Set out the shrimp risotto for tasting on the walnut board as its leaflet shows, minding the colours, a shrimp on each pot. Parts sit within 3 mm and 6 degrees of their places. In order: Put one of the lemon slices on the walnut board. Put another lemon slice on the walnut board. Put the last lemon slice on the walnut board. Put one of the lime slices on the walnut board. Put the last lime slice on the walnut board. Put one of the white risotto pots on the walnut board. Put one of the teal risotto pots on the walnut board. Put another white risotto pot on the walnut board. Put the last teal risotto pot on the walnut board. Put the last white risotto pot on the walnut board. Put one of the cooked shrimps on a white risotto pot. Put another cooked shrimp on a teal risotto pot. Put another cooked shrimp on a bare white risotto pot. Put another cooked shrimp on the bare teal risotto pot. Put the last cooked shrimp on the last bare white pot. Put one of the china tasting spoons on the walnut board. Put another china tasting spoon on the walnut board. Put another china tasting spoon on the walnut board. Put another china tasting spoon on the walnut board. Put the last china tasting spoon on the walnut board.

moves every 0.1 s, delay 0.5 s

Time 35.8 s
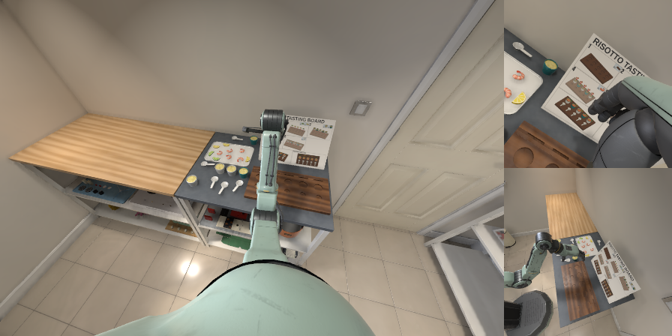C547 R521629400500600500526500596115t519487648i527625649m505626650r484626645e512637314

hold
B500500502
B500500506
B501500512
B501500518
B501500524
R499500500 B501500529
B502500534
R499500500 B502500539
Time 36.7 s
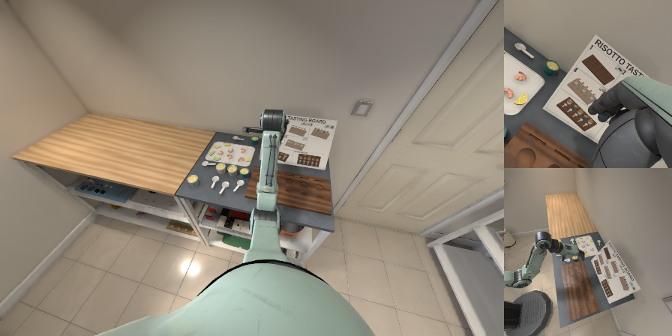C547 R521629401500600500526500596115t519487648i527625649m505626650r484626645e512637314

B502500545
R499500500 B503500549
B503500552
B503500556
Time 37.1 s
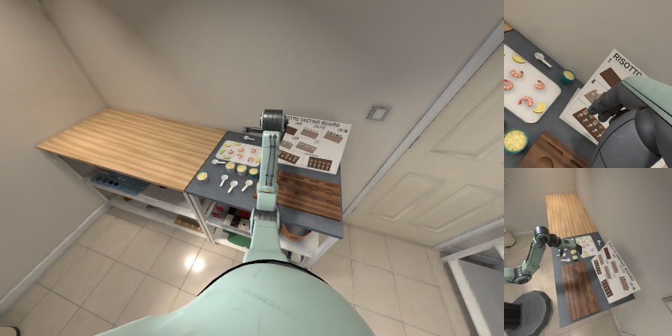C547 R521629400500600500526500596115t519487648i527625649m505626650r484626645e513637314

B503500559
B503500562
R499500500 B503500564
B503500566
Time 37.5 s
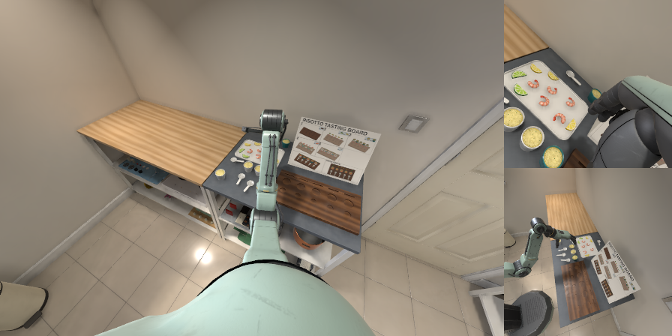C547 R521629401500600500526500596115t519487648i527625649m505626650r484626645e513637314

B503500567
B504500568
B504500568
B503500568
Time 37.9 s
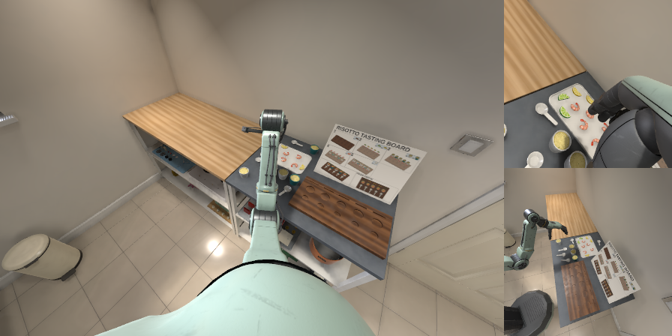C547 R521629400500600500526500596115t519487648i527625649m505626650r484626645e514637314

B503500567
B504500566
B504500564
B503500562
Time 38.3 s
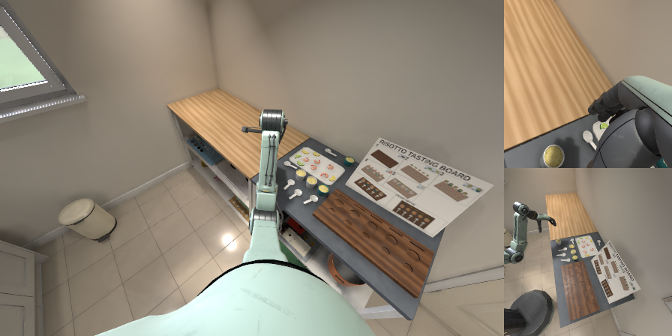C547 R521629401500600500526500596115t519487648i527625649m505626650r484626645e514637314

B503500559
B503500556
B503500552
R501500500 B502500548
